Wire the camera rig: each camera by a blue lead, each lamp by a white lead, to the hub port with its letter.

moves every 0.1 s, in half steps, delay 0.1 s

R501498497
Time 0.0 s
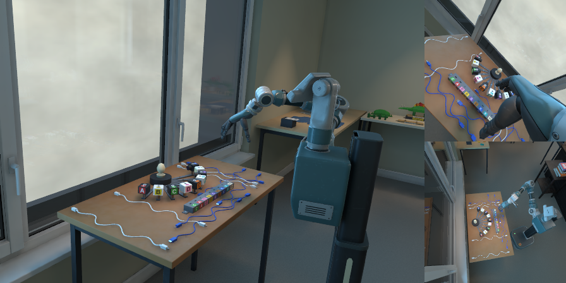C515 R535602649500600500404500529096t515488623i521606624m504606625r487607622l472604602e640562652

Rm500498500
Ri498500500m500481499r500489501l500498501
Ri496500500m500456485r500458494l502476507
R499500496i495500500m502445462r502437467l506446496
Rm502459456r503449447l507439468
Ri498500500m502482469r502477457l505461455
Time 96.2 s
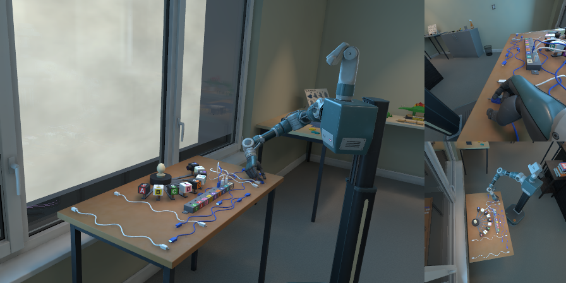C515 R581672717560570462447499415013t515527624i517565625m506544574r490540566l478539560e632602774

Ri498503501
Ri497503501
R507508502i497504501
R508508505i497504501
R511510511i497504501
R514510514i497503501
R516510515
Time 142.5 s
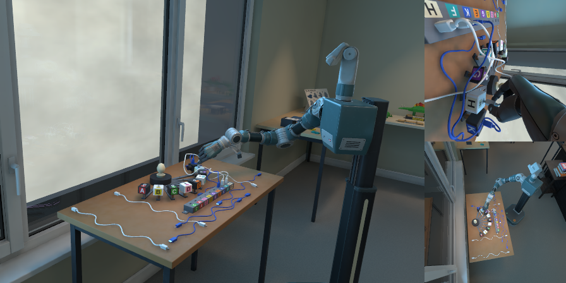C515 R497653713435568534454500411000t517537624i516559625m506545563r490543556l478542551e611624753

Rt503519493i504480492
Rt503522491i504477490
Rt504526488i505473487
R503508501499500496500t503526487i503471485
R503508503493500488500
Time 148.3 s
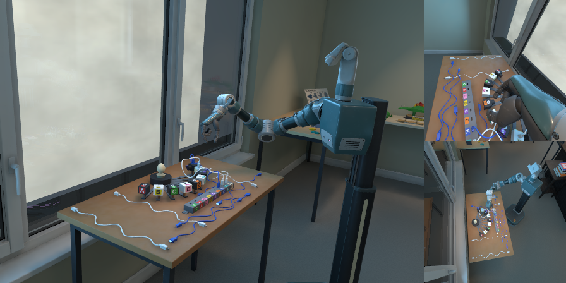C515 R510614677513591460405500468017t515524624i515569625m506544575r490540566l479539560e586614741

R565538433484550497500
R560552439487550499500
R551568447489550500500
R543582454490550502500
R532600460493550503500
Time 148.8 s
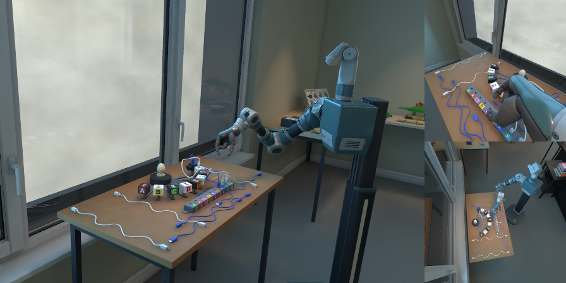C515 R525625660493584446401500512017t515524624i515569625m506544575r490540566l479539560e599630736

R523614466494548502500
R514614474497540503500
R506606483499530503500
R501584491501516502500
R498560494
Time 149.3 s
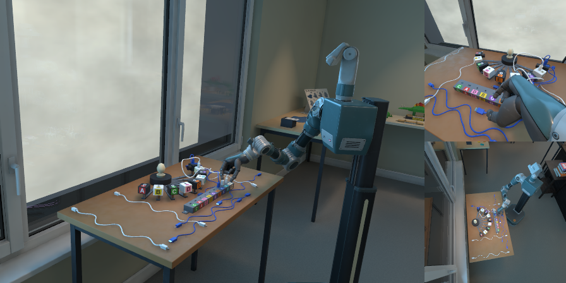C515 R530653652472581448412500548017t515524624i515569625m506544575r490540566l479539560e616646723

R499532498
hold
hold
hold
R490512480501500502500e489498489
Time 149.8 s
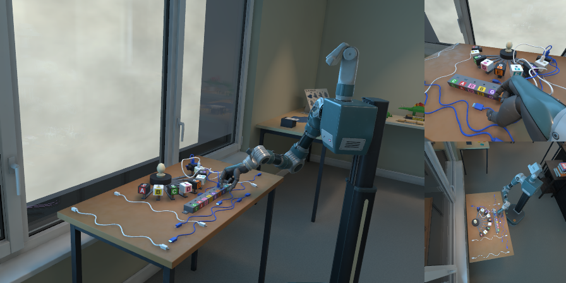C515 R529661652470581449414500550017t515524624i515569625m506544575r490540566l479539560e620648722

R480526465501500504500
R478536459504500505500
R484538463504498505500
R491534476
R496528489501500504500
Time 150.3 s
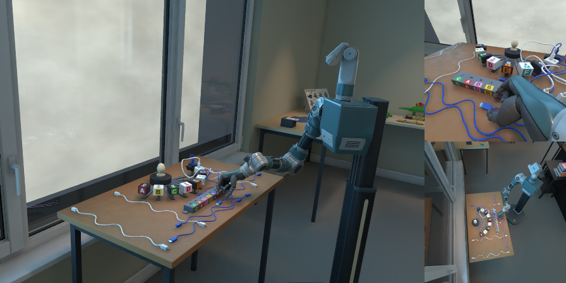C515 R525668644468581451413496550017t515524624i515569625m506544575r490540566l479539560e618649715

R500522496
R503518497
R507512495
R512506493497500503500
R516504492489500506500
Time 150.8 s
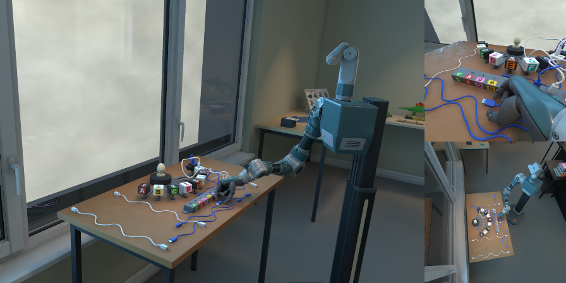C515 R524674643467581451413495550017t515525624i515569625m506544575r490540566l479539560e619650714

R517504494484498508500
R513504495485498510500t499498501
R508504499486500509500e520502514
R501506502491500505500t499497501
R493508503
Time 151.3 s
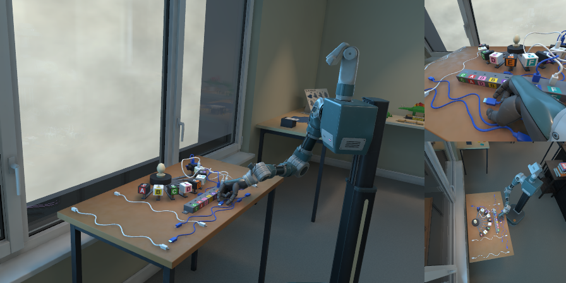C515 R527674642462572442413495550015t516526624i515569625m506544575r490540566l479539560e625651716

R493508503t498497500
Rt496498500
hold
Rt494499500
Rt496503500i500498500
R498506501t497506500i500495500
hold
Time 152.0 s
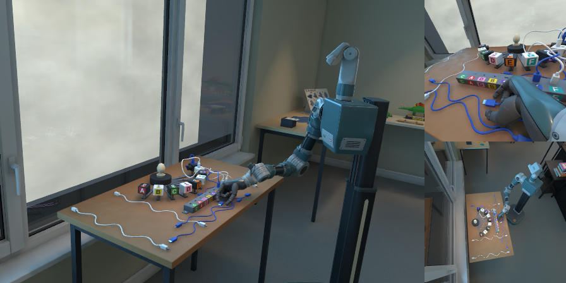C515 R526674642462570440413495549018t518523625i515569625m506544575r490540566l479539560e625651717

R496506501t497506499i500495500
R496508501t496506499i500495500
R497508503t496506499i500495500
Ri500495500
R500510500t497504500i501495500
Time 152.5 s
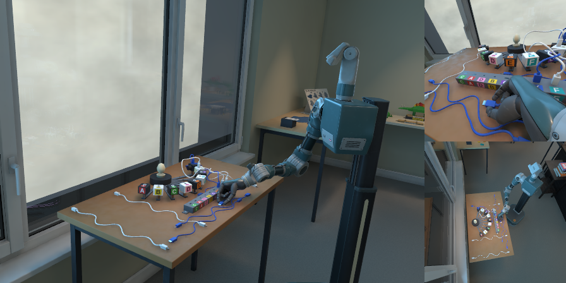C515 R525674642462570440413495549008t518530624i515562626m506544575r490540566l479539560e625651717

Rt497504499i501495499
R502510499t498514496i502487495m500500497r500501498l500500498
Rt499522491i504478490r500500497
Rt499525490i504476489m500500497l501500497
Ri502476489m500500497r500500497
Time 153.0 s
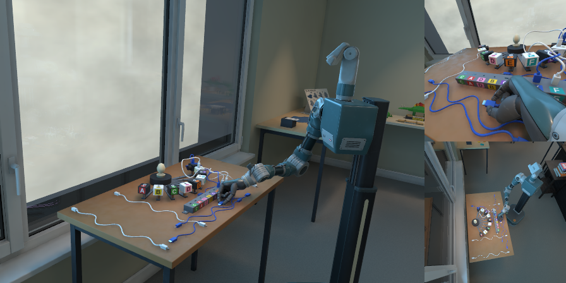C515 R525675642462570440413495549004t519532624i518559625m506544572r490540564l479539558e625651717

Rm500500497r500500497l501501497
Rt499524491m500500497r500500497
R500502500
R500484500m500500497r500500497l500500498
R500458500502500499500
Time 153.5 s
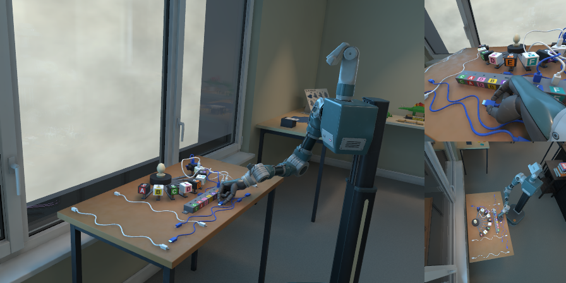C515 R525675642462570440413495549003t519533624i517558625m506544568r490540560l479540555e625651717

R496422501507494497500t500521492i503479491m500500497r500501497l500500498e462484518
R493402503514486493500t500514496i501486495m500500497l500501498e433472527
R484388504522476490500t500512497i499488496e408456528
R480388503529470487500t504515495i497485494m500501498r499501499e393442523
R477400507533466486500t504518494i501483493l500501499e394434518
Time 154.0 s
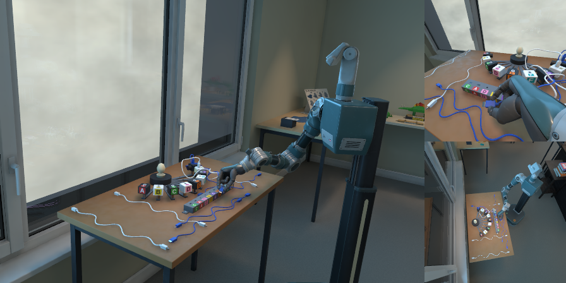C515 R524656643470577444409495541004t516532624i518559625m506544564r490541557l479541552e612645721

R478420508534466487500t504521492i503481492r500502499e405432514
R480440510535466491500t502523491i503479491
R483454511536466493500t501516495i502486495
R483468511535466496500t500511497i502490497
R483480511535466497500
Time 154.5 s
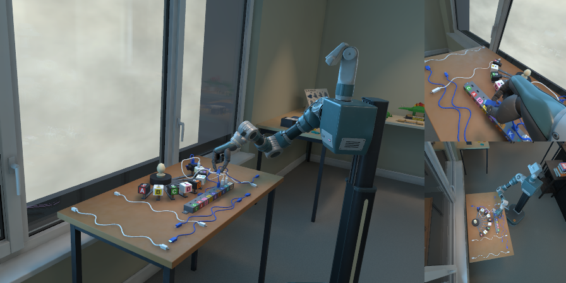C515 R519637647492594466401495510004t519533624i516559625m506545563r490543556l478542551e589629724

R487490511536468499500t499511497
R492494512536468504500i501489496
R494496513534466506500
R496498512535466508500
R499500513534468511500
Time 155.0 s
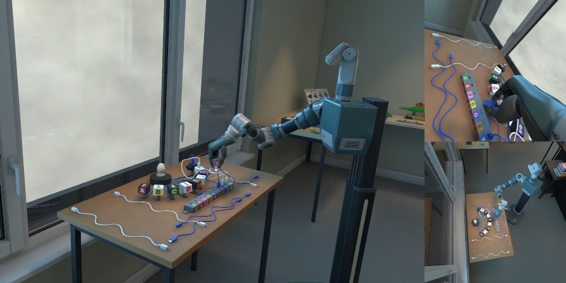C515 R515635652497600497403496478005t519532624i516559625m506545563r490543556l478542551e580618725

R503500514533468513500
R506504515533466515500
R507508514532466518500
R510518515530468519500
R514524516529468521500
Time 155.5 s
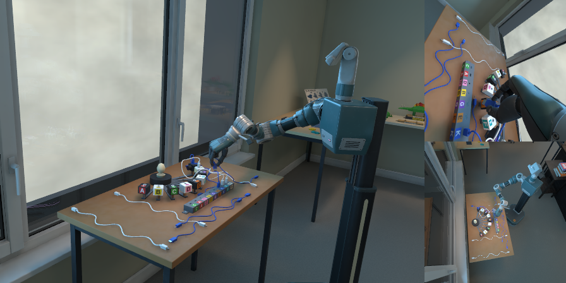C515 R515636657480595524414495448005t519532624i516559625m506545563r490543556l478542551e579613730

R516532515527466522500
R516540515526466524500
R514552516523466528500
R516562515521466528500e540508543
R515564511518470525500
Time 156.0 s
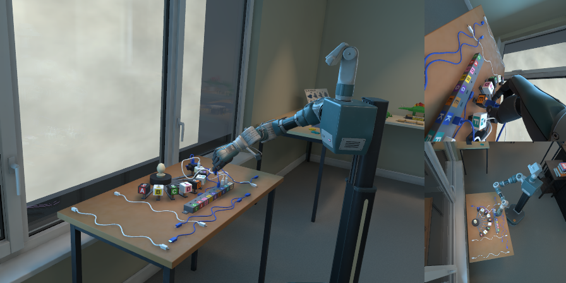C515 R517645662452580535435494424005t519532624i516559625m506545563r490543556l478542551e586614740

R511564507514476520500
R507554502509486512500
R504536499504494505500
R501516497501498502500
hold
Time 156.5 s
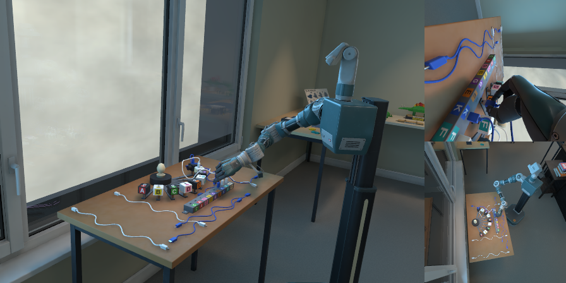C515 R518659664434568533451495413005t519532624i516559625m506545563r490543556l478542551e593618744

R502500499
hold
hold
R503504497502500499500
R505508496506500498500
R507510495507500495500
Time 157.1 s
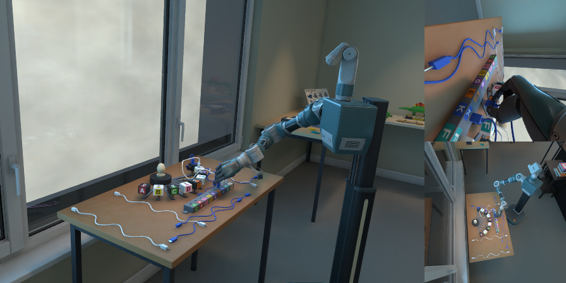C515 R518660664434568533451495413005t519532624i516559625m506545563r490543556l478542551e593618744

R505510496505500496500
R503508497504500499500
R501506497
R499504498
R497502499
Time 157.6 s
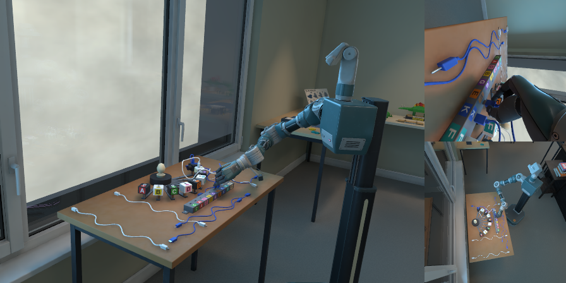C515 R519663663436568536451500413005t519532624i516559625m506545563r490543556l478542551e593619743

R497502499
R496500500
R496502500
R496502500
R499502498
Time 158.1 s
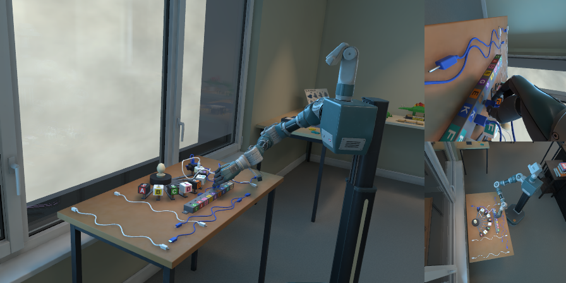C515 R518663663436568536451499413005t518532624i516559625m506545563r490543556l478542551e592619742

R503504497t501514495i502487495
R506504498t501517494i503484494
R507504502t502519493i503482493
R505504502t502521493i504479492
R503504501t502523491i504477490
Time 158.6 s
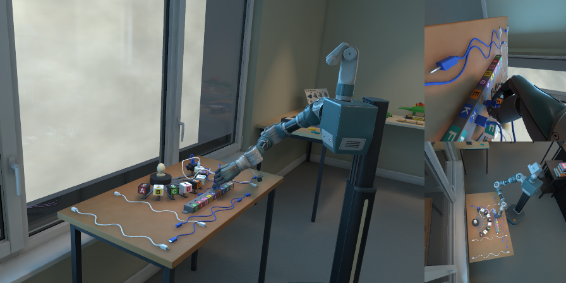C515 R518664663436568536451499413004t517533624i516559625m506545563r490543556l478542551e593619742

Rt502524490i504475489
Rt503523491i502474488
hold
R503504501
Ri505475489
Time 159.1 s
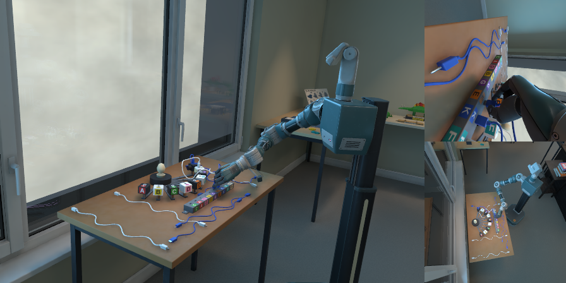C515 R518664663435568536451499413003t517534624i516560625m506545563r490543556l478542551e593620742

hold
hold
R501506502t505527488i506472486
R501508502499500498500t505531486i507468484
R501506502493500488500t505531485i507468483
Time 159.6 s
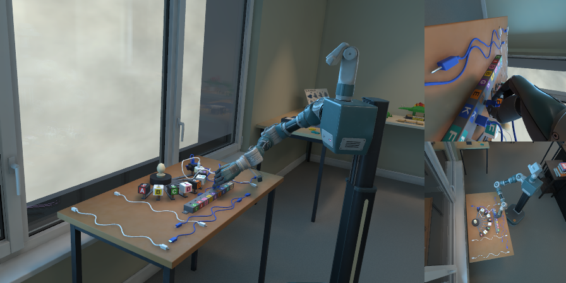C515 R518664663435568536451499413003t518534624i516559625m506545563r490543556l478542551e593620742

R499504503489500476500t504532485
R498504505485500471500i507468483
R499504503484500470500
R501506502482500470500
R501506504482500470500
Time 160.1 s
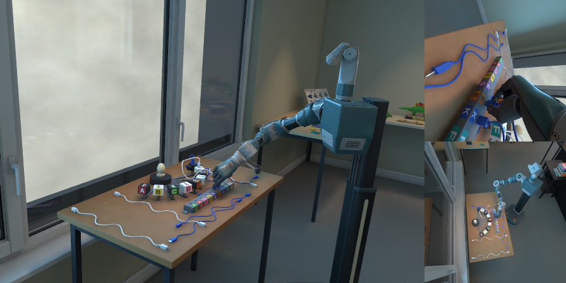C515 R518664663451583527451500413003t518534624i516559625m506545563r490543556l478542551e590615744

R503506503484500470500
R499504503485502471500t500532484i507466482e485472506
R501508502490500480500
R503510503
R505514502499500498500
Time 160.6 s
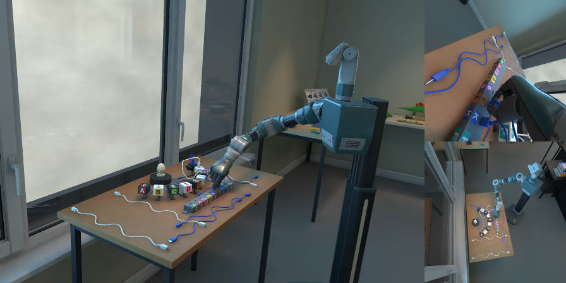C515 R518665664469594516451499413003t518535624i516559625m506545563r490543556l478542551e587609746

R505516502
R504516505
R500518506
R501518508
R505518509
